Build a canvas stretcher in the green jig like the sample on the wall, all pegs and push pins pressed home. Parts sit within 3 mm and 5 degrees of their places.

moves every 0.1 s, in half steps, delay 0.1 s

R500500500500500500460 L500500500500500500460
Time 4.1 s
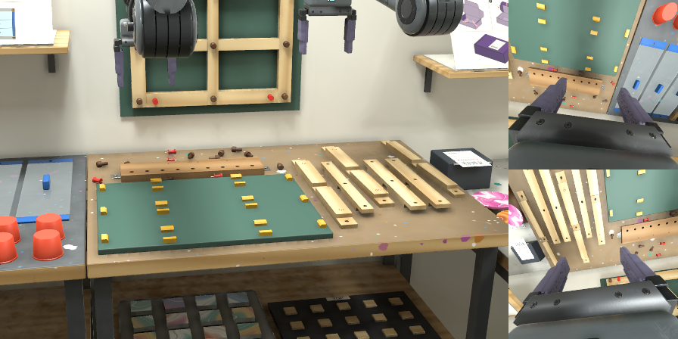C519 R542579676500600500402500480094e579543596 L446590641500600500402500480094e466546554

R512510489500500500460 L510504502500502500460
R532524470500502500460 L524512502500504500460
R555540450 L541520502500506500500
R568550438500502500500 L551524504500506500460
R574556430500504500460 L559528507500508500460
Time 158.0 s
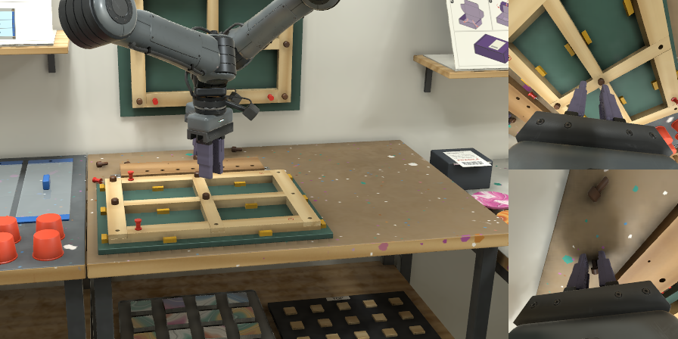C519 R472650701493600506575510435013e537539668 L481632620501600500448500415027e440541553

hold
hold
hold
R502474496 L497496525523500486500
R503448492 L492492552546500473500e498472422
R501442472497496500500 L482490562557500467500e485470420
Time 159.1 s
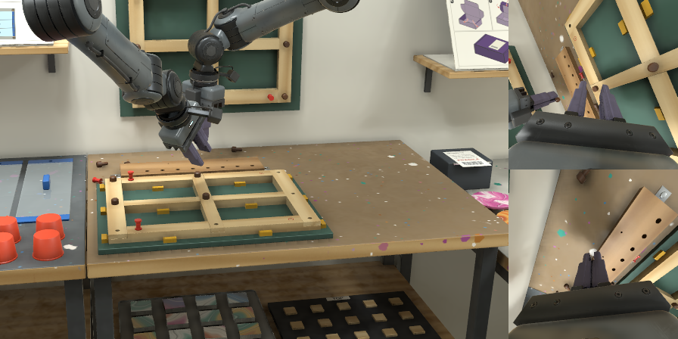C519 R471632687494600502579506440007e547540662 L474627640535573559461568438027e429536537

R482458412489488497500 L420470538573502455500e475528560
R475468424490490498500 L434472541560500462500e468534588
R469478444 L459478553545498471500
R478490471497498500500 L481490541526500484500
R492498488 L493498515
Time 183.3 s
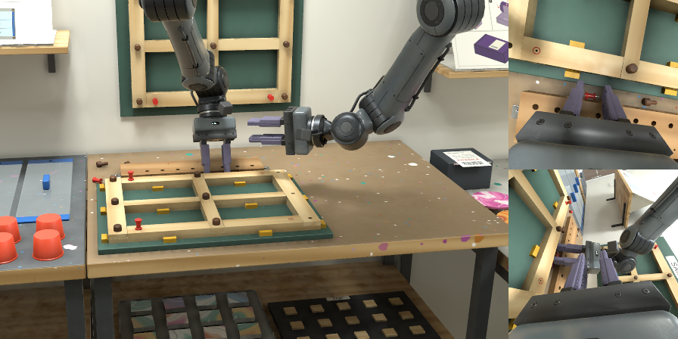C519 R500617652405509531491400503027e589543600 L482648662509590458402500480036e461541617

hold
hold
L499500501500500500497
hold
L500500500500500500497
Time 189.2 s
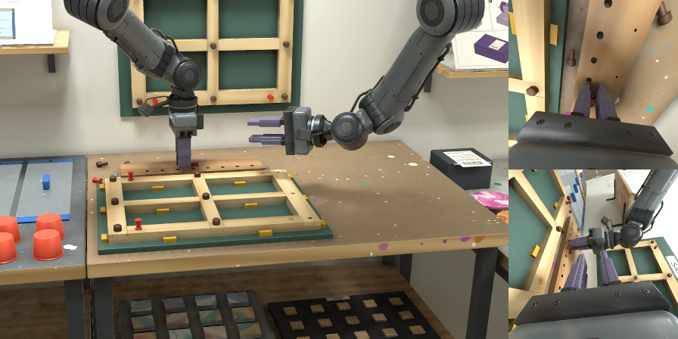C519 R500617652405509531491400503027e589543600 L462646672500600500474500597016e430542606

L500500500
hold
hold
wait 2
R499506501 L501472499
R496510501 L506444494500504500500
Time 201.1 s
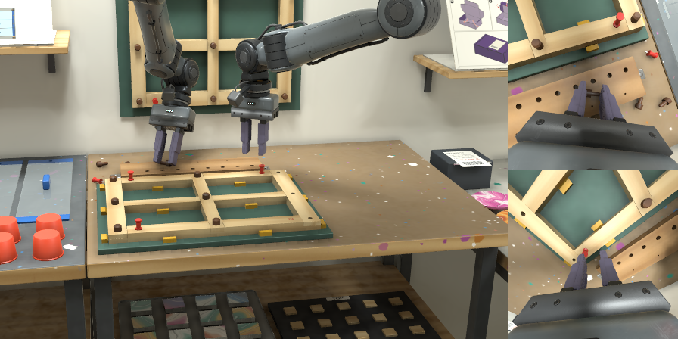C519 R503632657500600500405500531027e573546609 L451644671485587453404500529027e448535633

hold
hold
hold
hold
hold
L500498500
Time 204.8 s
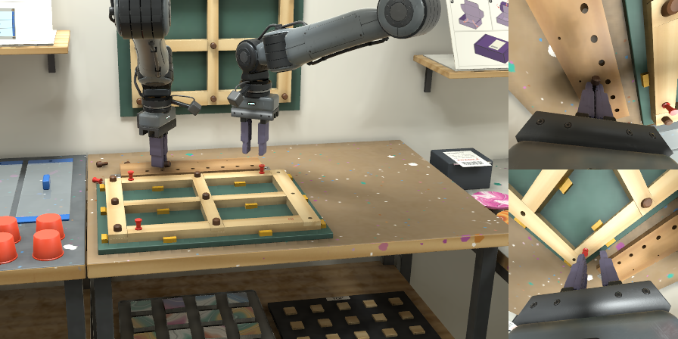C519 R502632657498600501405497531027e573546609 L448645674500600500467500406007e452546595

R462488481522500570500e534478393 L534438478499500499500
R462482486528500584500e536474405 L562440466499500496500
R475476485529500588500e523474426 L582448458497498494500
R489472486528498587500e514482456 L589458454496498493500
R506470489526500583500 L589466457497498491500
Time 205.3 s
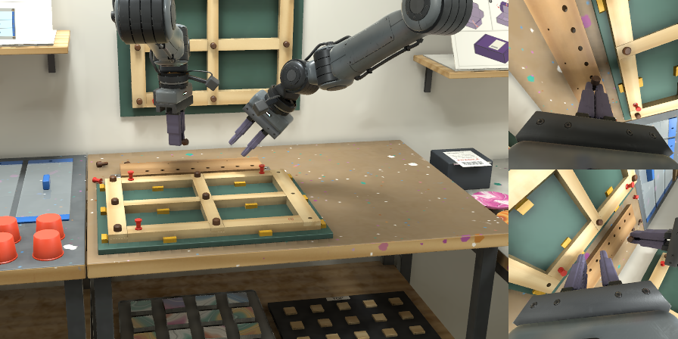C519 R493627653434572522431431522027e580541586 L461629666503600499467500405007e455546583

R524470493525500578500 L586470460499498493500
R527472499521500571500 L581474467497500494500
R507476510517500558500 L571482479
R491484514513500543500 L554490493
L527496499499500499500
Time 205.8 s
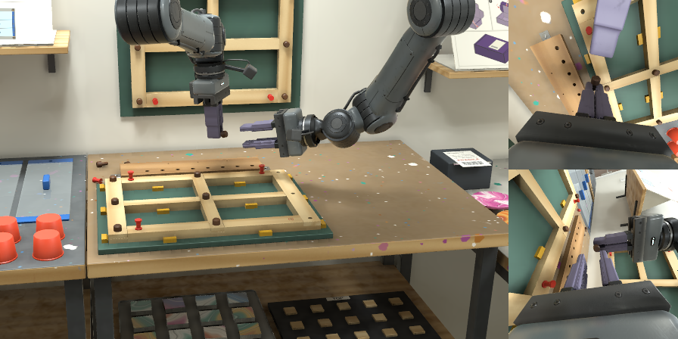C519 R496620653406514531486401504027e584543598 L483623658508600497468500405007e457544574

R500500500501500504500
hold
R500500500
hold
R499500501
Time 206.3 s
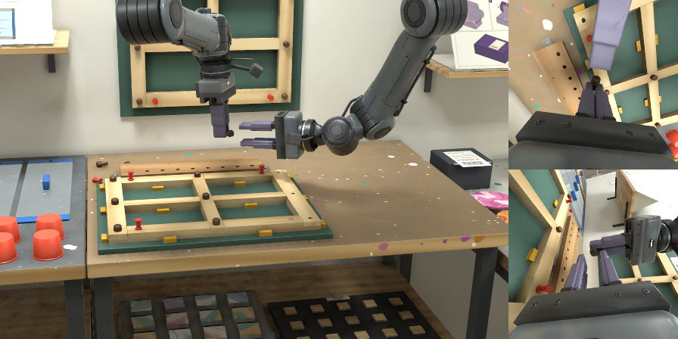C519 R496620654406509532492400503027e583545604 L485622658509600497468500405007e458544575

R487500504
R472500508
R464500509
R470502509500500500474
R486502505
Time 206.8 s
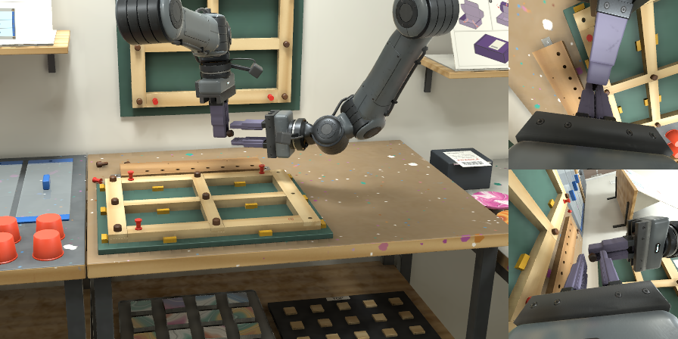C519 R490620656405509531492400503027e580545606 L485622658509600497468500405007e458544575

R494500503
hold
hold
hold
hold
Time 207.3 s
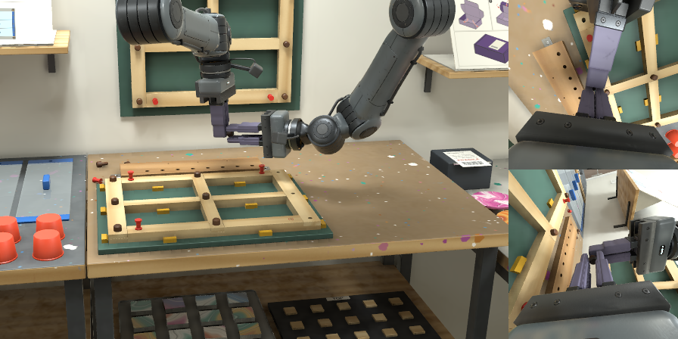C519 R489620656406509531491400503015e578545607 L485622658509600497468500405007e458544575

hold
L500500500500500500513
hold
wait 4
R504500499 L500492500
R517500495 L497474500
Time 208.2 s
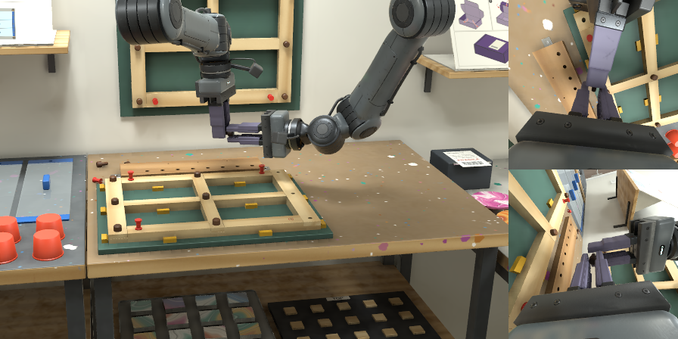C519 R489620656405509531491400503014e578545607 L485622658509600497468500405020e458544575

R524500493497500494500 L486470500500500500496
R523506498493500479500 L459490498501502501500
R523514503488500459500 L429514496503504503500
R531520509482500440500 L403528493501506504500
R539522512478502430500 L390532495501508504500
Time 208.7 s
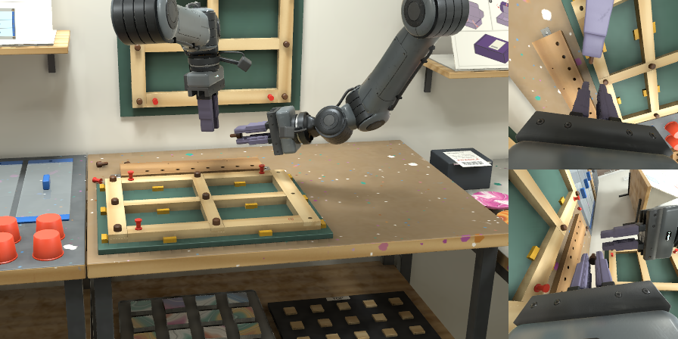C519 R494622655408526530475403508014e582543596 L476619657508600498467501406016e456544572

R545520512476502426500 L383532496501508504500
R545520510478500424500 L383530493503506506500
R548520510476500423500 L383530493503506506500
R546520508475500424500 L383532493503508506500e483504517
R545520507475500427500 L386538496503508506500e473506523
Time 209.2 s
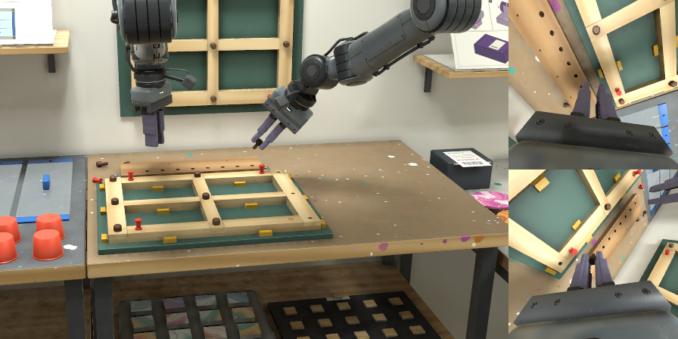C519 R506627658448583518421444526014e582540585 L445628656504600499460500408016e457544572

R542520504478498433500 L398542495501506504500e470508526
R537524504481498446500 L428544497500504503500
R527522505490500463500 L459540498
R513512502496500482500 L484522498501502501500
R504504499 L496506498
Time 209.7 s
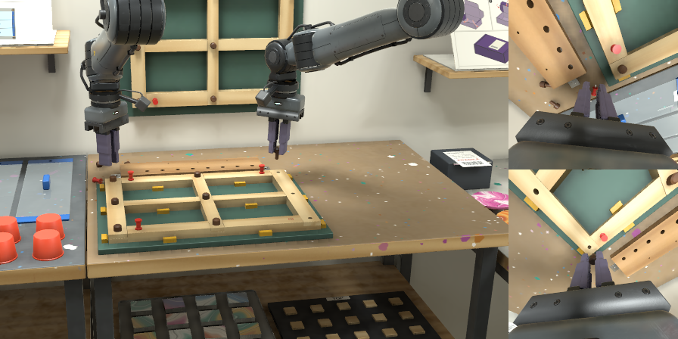C519 R516633660498600501405498532014e581545603 L422639655501600500456500410016e450545579

hold
hold
hold
R499514493 L500516500
R498524486 L500532500
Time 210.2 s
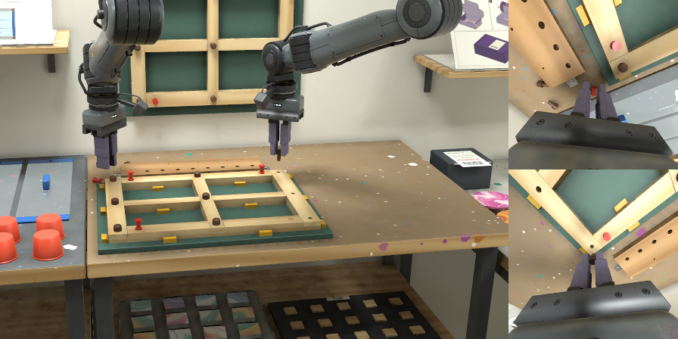C519 R517633660500600500405500532014e581545605 L421640655500600500455500411016e450545579

R497524489 L501536499
R499520496 L501532499
R500516500 L500528500
R499514501 L500522500500500500484
L500514500
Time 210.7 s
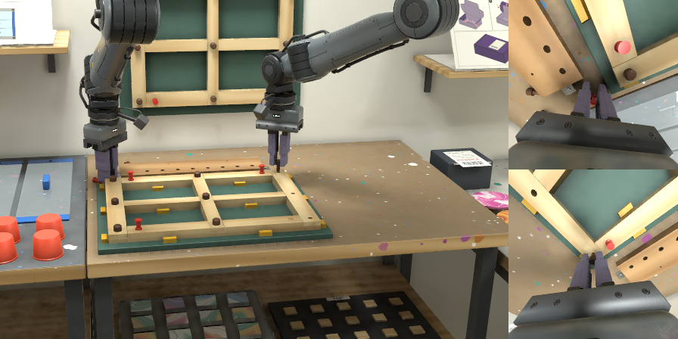C519 R516639658500600500405500532014e580545605 L421649655500600500455500411016e448546583

hold
hold
hold
hold
hold
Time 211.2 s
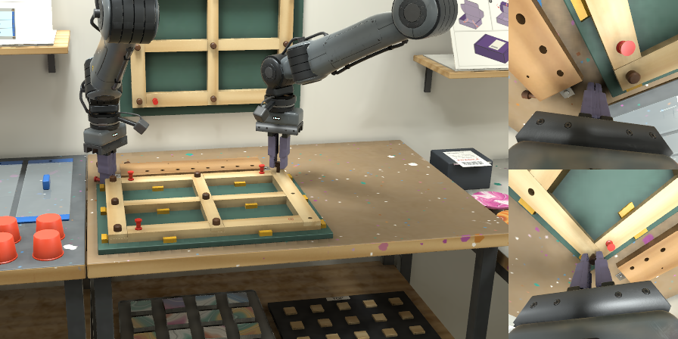C519 R517640658500600500405500532014e579545605 L421650655500600500455500411001e447546584

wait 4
R497500500
hold
hold
hold
R497504500 L500470500500502500500
R497510500 L506442500500510500500
R499514499 L525440501499542499500
R499514499499500501513 L548452501499574499500
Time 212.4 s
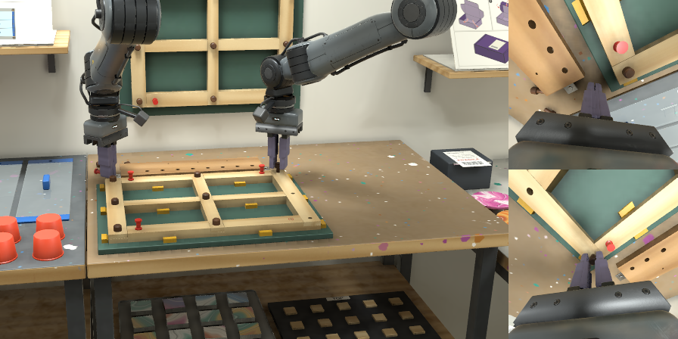C519 R516641658500600500405500532014e579545606 L422644655500600500452500412001e449546580

L558464503500588497500
R497502500 L559474501500592497500
R499488499 L559478504500592497500
R501472499 L561482503502592496500
R519478493 L562482504502592496500
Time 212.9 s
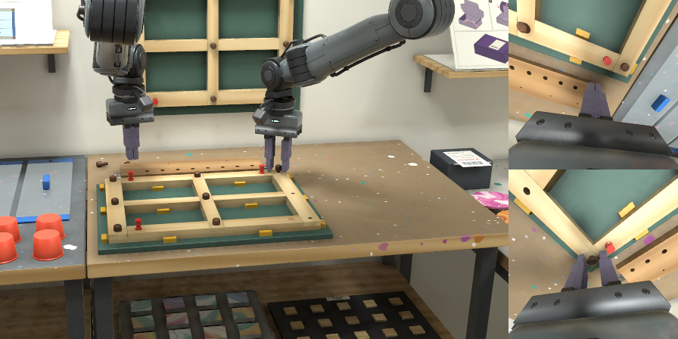C519 R516641658500600500405500532027e578546606 L437634655502600499404501473001e442544574

R530494491 L561482503502592496500
R523504492 L559482504503592494500e468498522
R510506499 L561484503503592494500e468498528
R500506500 L558482506503590494500
R499506499 L562482504503590494500
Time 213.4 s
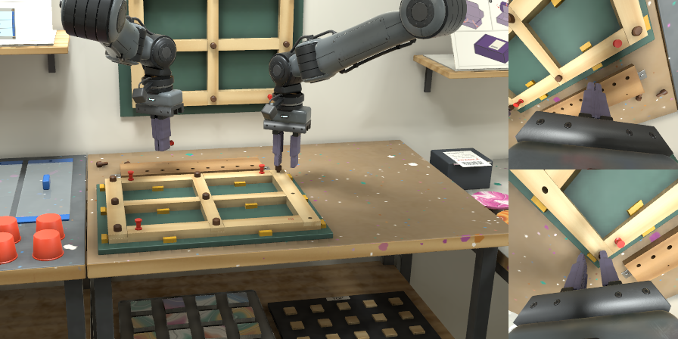C519 R521639656500600500405500532027e582545602 L454630656505600499418504557001e433544578

R500506500 L562482504504592496500
R500508500 L562482504504592496500
R501510499 L565482504506590494500
R501514499 L568484504506588494500
R503520497 L566488506504570496500
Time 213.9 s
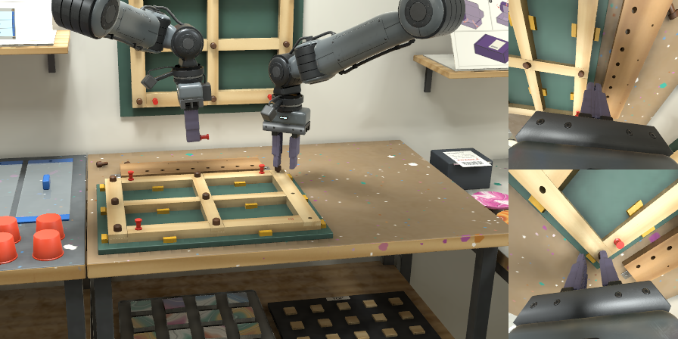C519 R520639656499600500405499532027e581545603 L471625657507600498492502600001e428543590

R503526497 L561490509503548497500
R501522499 L535494505501526499500
hold
L499500499
hold
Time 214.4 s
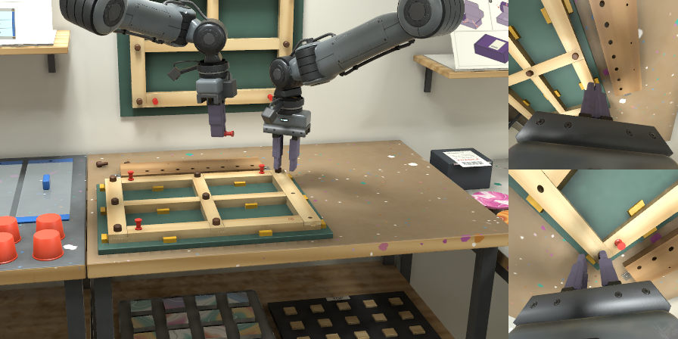C519 R520641656499600500405499532026e581545602 L483623658508600498532500595001e430543598

R501518499
R501500499
R500478497
R487460498503500509500e519494485
R472456497508500523500e516488462
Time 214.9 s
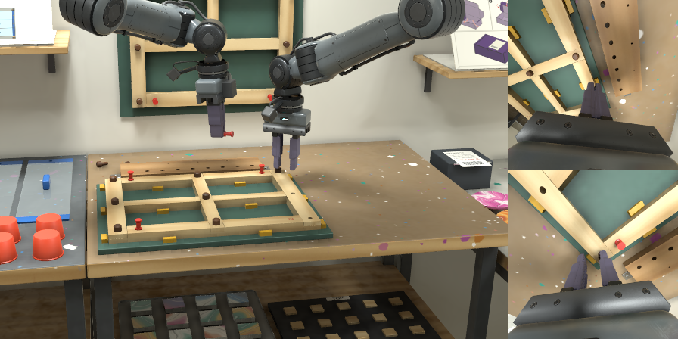C519 R520639656499600500405499532027e582545602 L483623658508600498532500595001e430543598

R446466490516500546500e500482428
R421476487522500567500e489476413
R421480487525500578500e496478432
R432476490526500580500
R451472492526498580500
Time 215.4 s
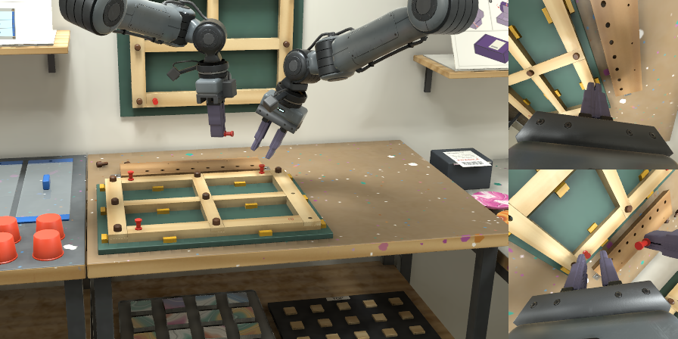C519 R505630654454588515417452528027e582540586 L483622658508600497531500595001e430543598

R469468494525498581500
R487468498524500580500
R497470503522500576500
R490476510520500561500
R478484515513500543500
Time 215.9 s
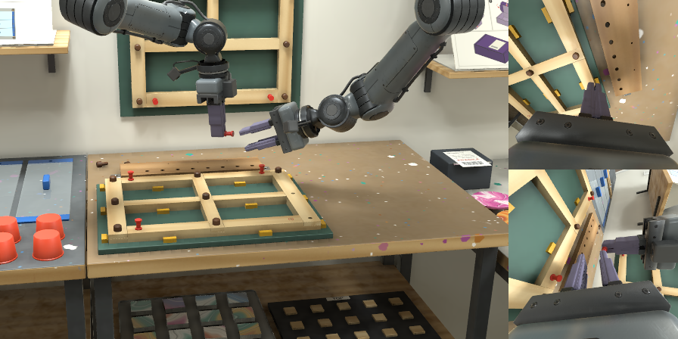C519 R497622652409530529472405509027e586542593 L483622658508600498531500595001e430543598

R477492511508500523500
hold
hold
hold
R483502505499500501500
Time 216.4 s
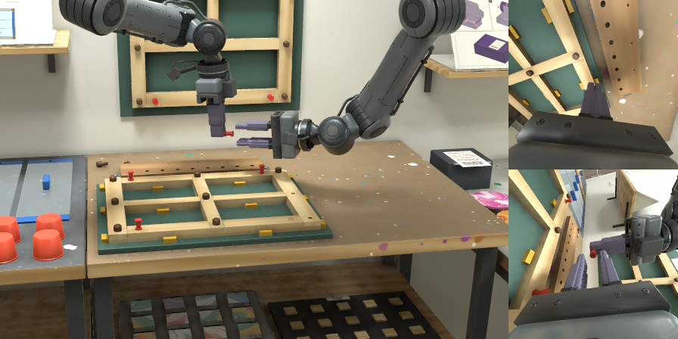C519 R494620655405509531491400502027e582545605 L483622658508600498531500595001e430543598

R466504508
R463502510
R473502509500500500474
R487502504
hold
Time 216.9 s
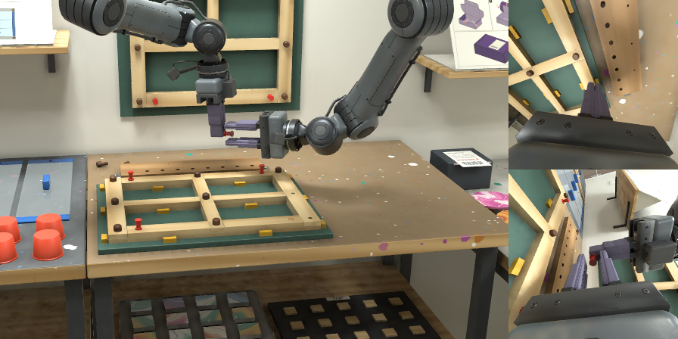C519 R487621657405508531492400503027e577546609 L483622658508600498531500595001e430543598

hold
R500500500
hold
hold
hold
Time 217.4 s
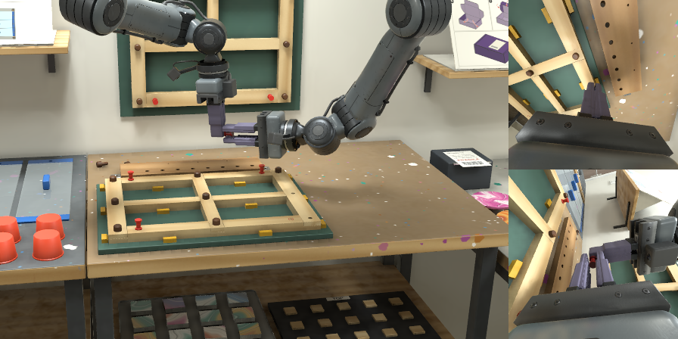C519 R486621657405508531492400503012e577546609 L483622658508600498531500595001e430543598

hold
hold
L500500500500500500519
hold
hold
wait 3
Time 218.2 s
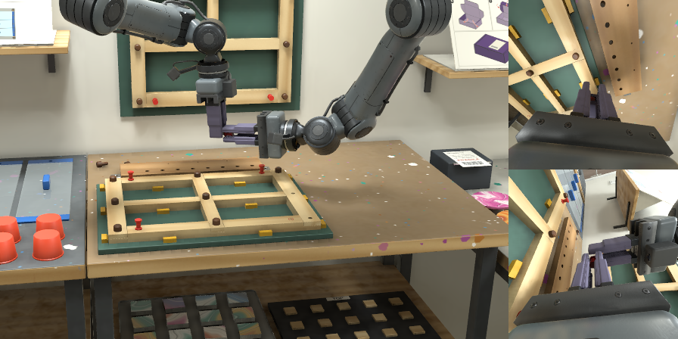C519 R486621657405508531492400503012e577546609 L483622658508600498531500595020e430543598

R507500499 L500490500
R517500495 L499470501
R526502478497500489500 L486474511499488501503
R529510453492500472500 L461502529497464503500
R533518424486500453500 L440526544496440504500
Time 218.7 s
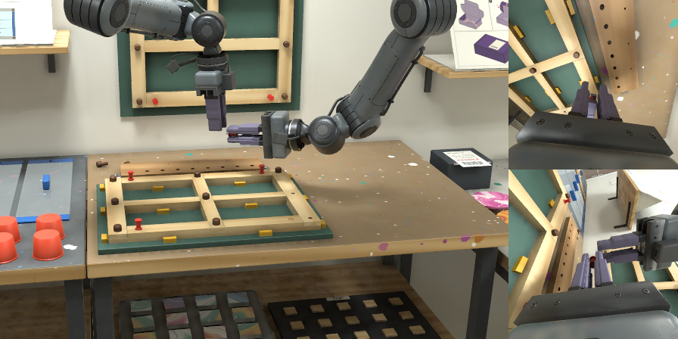C519 R489621655406512531489401504012e580545605 L482618659508600498528500596020e432544597

R542522408480500439500 L424538556497424506500
R552522398479502432500 L416542566497416506500
R556522391478502427500 L409544567498412507500
R556520388476502426500 L409542567498412507500
R558518390478500427500 L408542566498414507500
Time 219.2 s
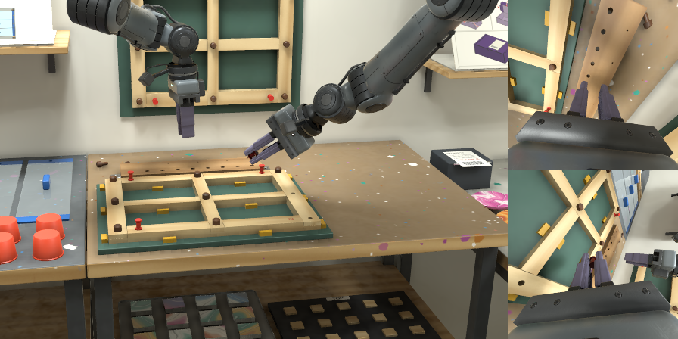C519 R502626629428565524438424520012e586530568 L462628675505600499459503591023e432543602

R556516394479500429500 L411540557500424506500
R552516398479500432500 L417532540503442506500
R548516402479500437500 L419526525501456504500
R540522420483498450500 L425520511503472503500
R530530444488498462500 L436514500501488501500
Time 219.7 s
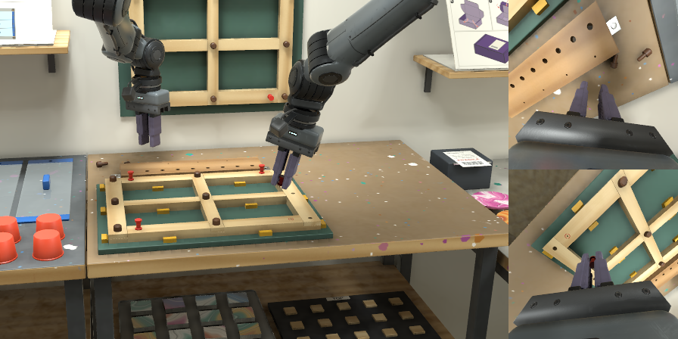C519 R517631600482598506407481532012e576518552 L438638688501600499413501549023e431541612

R515524469495498477500 L460508496
hold
hold
L501500499
R499500501500500500500
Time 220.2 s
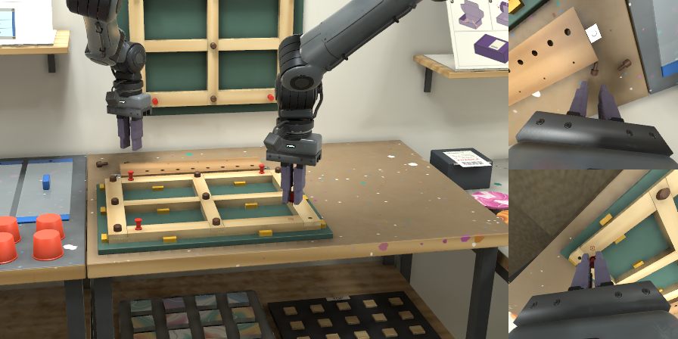C519 R521635592500600500405500531012e570520554 L430640688501600500410501544023e428540613

hold
R499508499
R497520491
R496526490
R497522494
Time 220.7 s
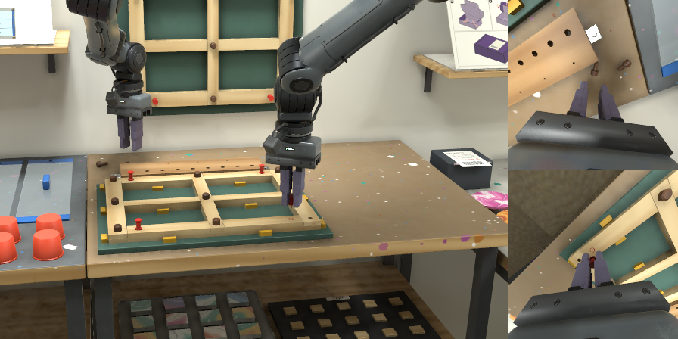C519 R520637592500600500405500531012e570521555 L429640688500600500410500544023e428540613

R500518497
R500516500
R500512500e504510510
hold
hold
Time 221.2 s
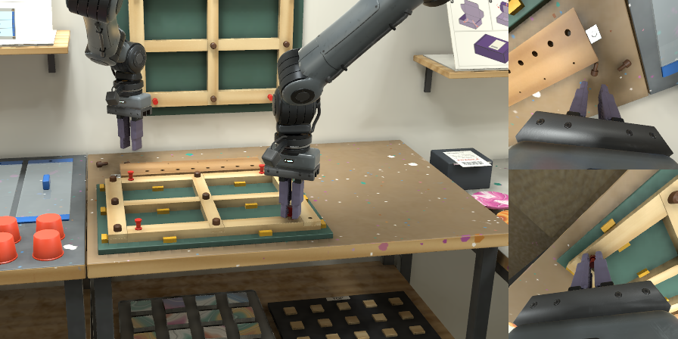C519 R520641591500600500405500532012e569523557 L429640688500600500410500544023e428540612

hold
R500506500
R500510500500500500515
hold
hold
hold
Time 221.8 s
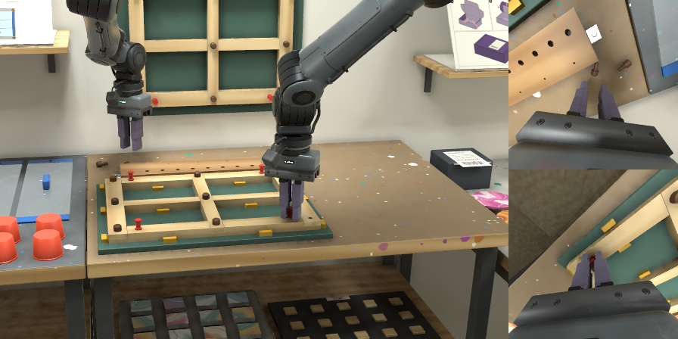C519 R520642591500600500405500532012e569523557 L430640688500600500410500544023e428540613

hold
hold
R500496500
R500474500
R497454500
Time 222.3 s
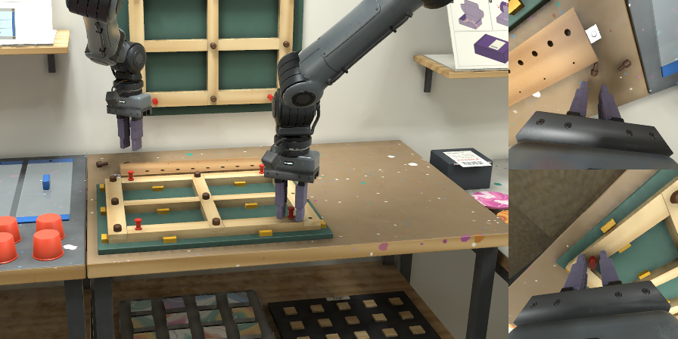C519 R520642591500600500405500532027e569523557 L429640688500600500410500544023e428540612

R484466504
R470492509e493512513
R476510509e499522523
R494520503e505518520
R501524499
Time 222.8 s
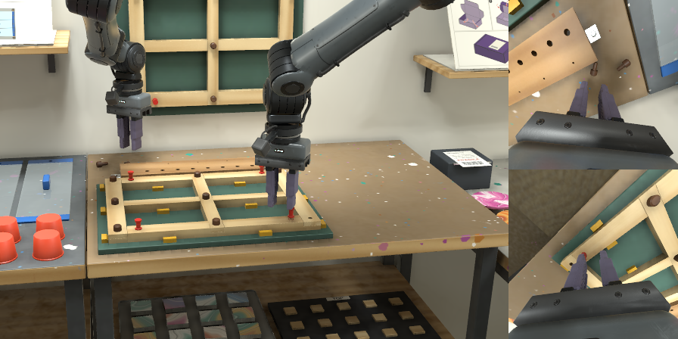C519 R516637592500600500405500532027e569524558 L429640688500600500410500544023e428540612

R501530499
R501524499
R500500500500500500500
hold
hold
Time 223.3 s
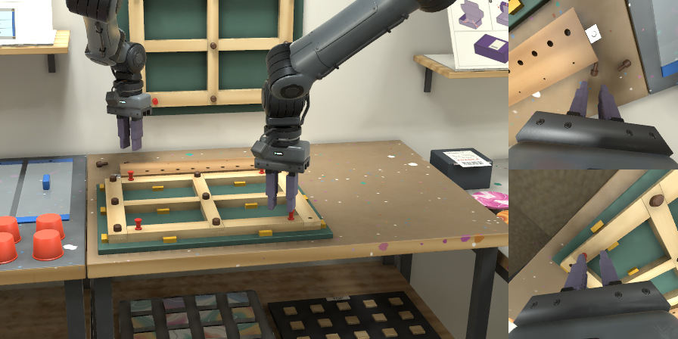C519 R516638592501600500405501532027e569525559 L429640688500600500410500544023e428540613

hold
hold
R500484500 L497514491500504500500
R500470500 L496530484500508500500
R499468499 L498536486500506500500
R499472501 L499534493500504500500
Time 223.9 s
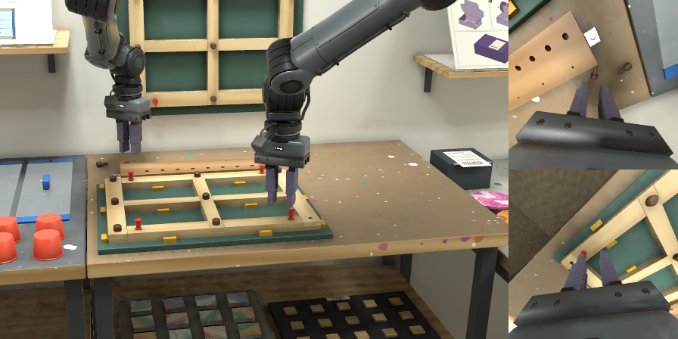C519 R516635592501600500405501532027e570524558 L429643686500600500412500547023e428540613

R500484500 L499528499
R501496499 L500524500500502500497
R500500500 L500514500
hold
hold
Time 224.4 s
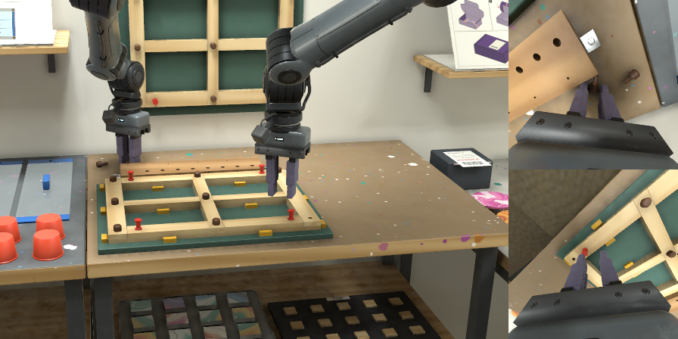C519 R516631592501600500405501532027e571523556 L429650685500600500413501549023e429539617

L501500499500500500497
hold
L500500500500500500497
hold
L500500500500500500497
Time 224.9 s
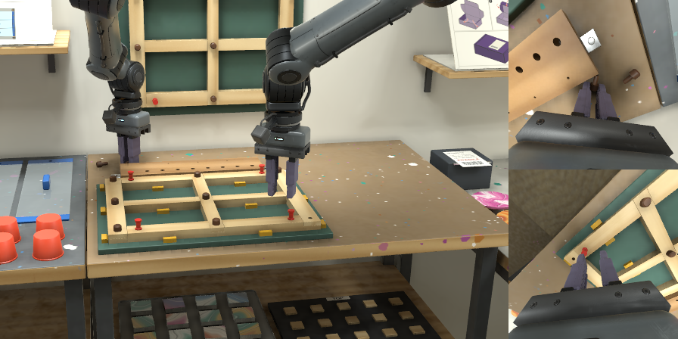C519 R516631592501600500405501532027e571523556 L429650685500600500413501549015e429539617

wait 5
R501502499 L501502499
hold
R503500500
hold
hold
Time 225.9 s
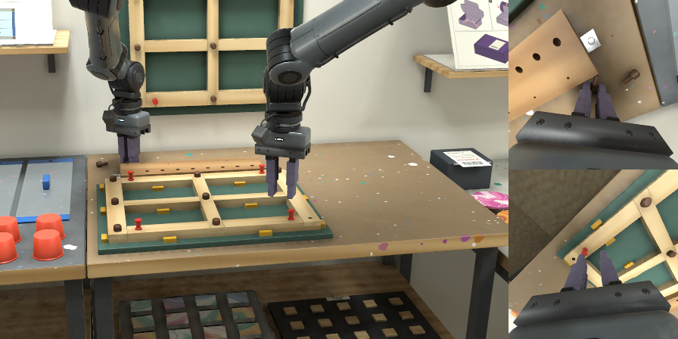C519 R516632592501600500405501532027e571523556 L429650685500600500413500549014e429539617

L501478499
L503454497
L510450482
L522464462
L535490447
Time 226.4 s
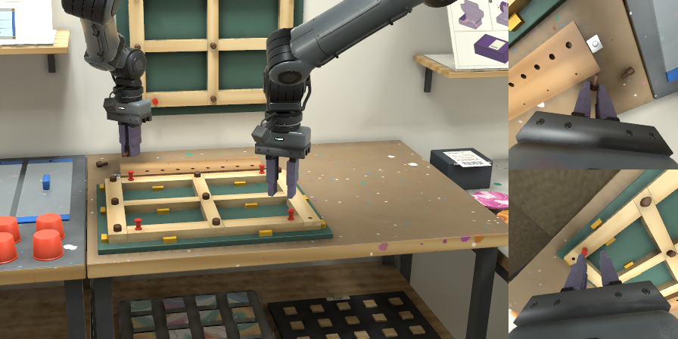C519 R516632592501600500405501532027e571523556 L431642682500600500413500549014e427540609

L535512444
L523524464
L509526486
L501516499
hold
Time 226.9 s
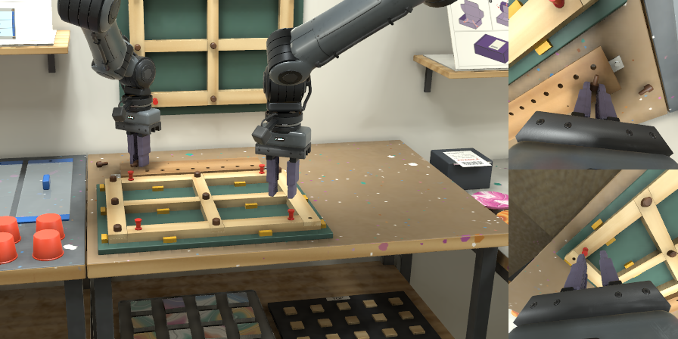C519 R516632592501600500405501532027e571523556 L437645673500600500413500549014e428542599

hold
hold
L500500500500500500510
hold
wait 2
L500498500
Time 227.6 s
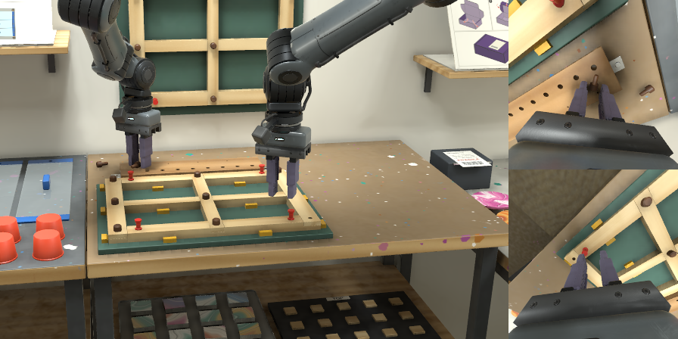C519 R516632592501600500405501532027e571523556 L437646673500600500413500549024e428542600

L500482500
L500464500
L499450499
L499446496500500500497
L497468494
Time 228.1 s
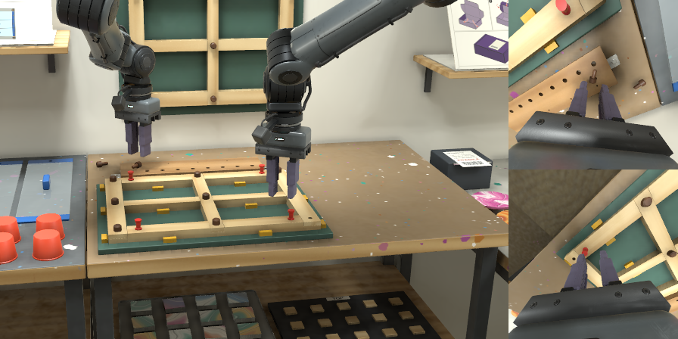C519 R516632592501600500405501532027e571523556 L436637673500600500413500549024e428543596

L496498496
hold
hold
hold
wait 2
L496514484
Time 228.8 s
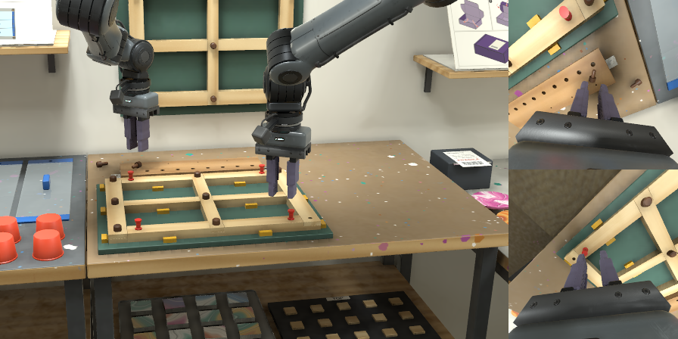C519 R516632592501600500405501532027e571523556 L436635672500600500413500549021e428543594

L489528471500502500500
L488534470
L489534480
L495532489
L499528496500500500479
